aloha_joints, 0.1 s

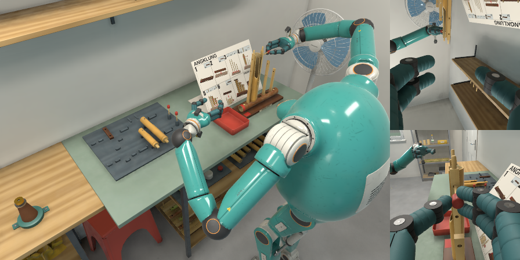R joints 97 85 -112 78 21 80 156, 484 -282 313, 8 99 -10, 100 -8 0, 4, tips 0 -11 145, 12 10 147, -12 10 147. L joints 5 50 18 125 124 -55 -140, 372 209 295, 37 -93 -1, 93 37 0, 48, tips 0 33 145, 12 -32 147, -12 -32 146. Torso joints 482. Base. Camera -299 833 961, 59 -47 -66, -64 -77 -2
[0.091, 0.869, 0.317, 2.187, 2.169, -0.967, -2.441, 0.38, 0.000, 0.033, 0.145, 0.012, -0.032, 0.147, -0.012, -0.032, 0.146, 1.700, 1.484, -1.950, 1.361, 0.374, 1.388, 2.731, 0.03, 0.000, -0.011, 0.145, 0.012, 0.010, 0.147, -0.012, 0.010, 0.147, 0.482, 0.000, 0.000, 0.000]

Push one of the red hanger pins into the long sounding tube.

[0.091, 0.869, 0.317, 2.187, 2.170, -0.968, -2.442, 0.38, 0.000, 0.033, 0.145, 0.012, -0.032, 0.147, -0.012, -0.033, 0.146, 1.689, 1.476, -1.942, 1.386, 0.393, 1.365, 2.718, 0.00, 0.000, -0.005, 0.143, 0.012, 0.006, 0.145, -0.012, 0.005, 0.145, 0.482, 0.000, 0.000, 0.000]
